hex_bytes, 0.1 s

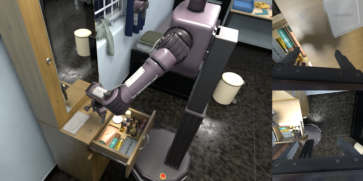R 60 488 1173, 0 100 0, 41 0 91, 110. L -164 981 790, -8 99 6, -62 -10 78, 98. Base. Camera 1730, 6 68 73, 100 -8 0

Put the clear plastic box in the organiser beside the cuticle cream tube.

8047FF8018008008000008F28AB8007E880B6C31B0800800800
